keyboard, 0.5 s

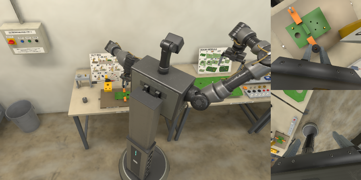R 630 689 908, 0 100 0, 78 0 -63, 110. L -82 1248 1287, -21 94 -27, -79 0 62, 26. Base. Camera 1341, 2 71 70, 100 -3 0

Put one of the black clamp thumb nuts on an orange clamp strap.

L> f11 x8
